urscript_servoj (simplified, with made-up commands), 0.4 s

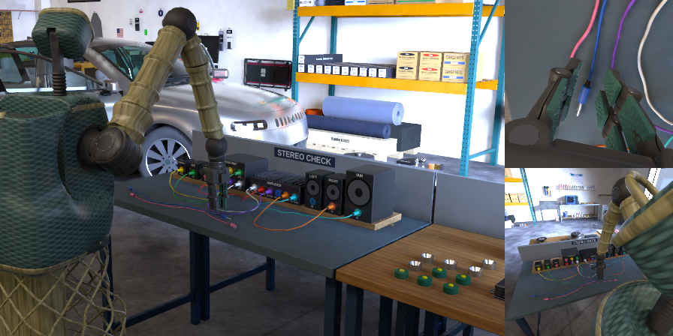R joints 143 -2 -3 127 3 -17 105, 578 -250 48, -2 -5 -100, 94 -33 0, 30. Torso joints 670. Camera -1291 -1556 711, 83 51 -22, 53 -85 1
servoj([2.4912, -0.0359, -0.0601, 2.2097, 0.0561, -0.3018, 1.8304])
rq_move(187)
set_torso([0.670])

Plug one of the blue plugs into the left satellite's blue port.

servoj([2.4751, -0.0349, -0.0595, 2.2050, 0.0581, -0.2910, 1.8285])
rq_move(205)
